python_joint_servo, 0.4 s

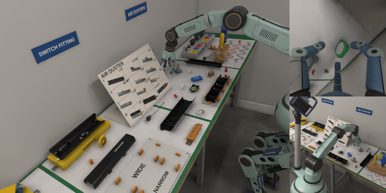R joints -15 51 52 -3 52 0, 687 183 857, 26 7 -96, 92 26 27, 70, tips 0 -43 147, 37 21 147, -37 21 147. Torso joints 202. Base. Camera -186 1091 1498, 65 -52 -55, -68 -72 -12
arm.servo_j([-0.254, 0.882, 0.907, -0.050, 0.900, -0.008])
arm.gripper.move(0.070)
arm.move_thumb(0.000, -0.043, 0.147)
arm.move_index(0.037, 0.021, 0.147)
arm.move_middle(-0.037, 0.021, 0.147)
torso.move(0.202)
base.move(0.000, 0.000, 0.000)

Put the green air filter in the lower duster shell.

arm.servo_j([-0.253, 0.908, 0.922, -0.052, 0.858, -0.005])
arm.gripper.move(0.071)
arm.move_index(0.038, 0.022, 0.147)
arm.move_middle(-0.038, 0.022, 0.147)
